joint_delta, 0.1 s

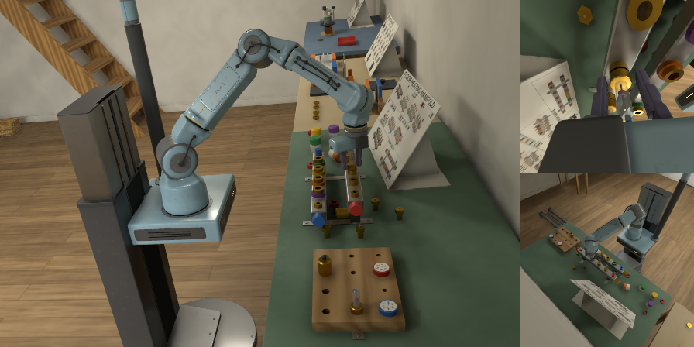R joints -25 42 -44 92 13 71 18, 606 -21 956, 0 0 -100, -91 -41 0, 37. Torso joints 488. Base. Camera 538 -1336 1591, -15 89 -44, 99 11 -11

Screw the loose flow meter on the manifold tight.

R539467583512446469274500
